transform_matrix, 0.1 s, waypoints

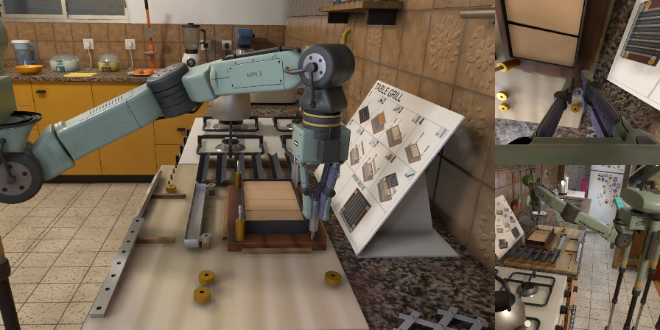R 768 -262 88, -1 0 -100, 100 -5 -1, 13. Base. Camera 481 -860 401, 25 91 -34, 97 -26 1
matrix: 0.049 0.999 -0.011 0.768 0.999 -0.049 -0.003 -0.262 -0.004 -0.011 -1.000 0.088; gripper: 0.013
base: 0.000 0.000 0.000

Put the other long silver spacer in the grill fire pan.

matrix: 0.057 0.998 -0.005 0.768 0.998 -0.057 0.000 -0.262 0.000 -0.005 -1.000 0.072; gripper: 0.008
base: 0.000 0.001 0.000
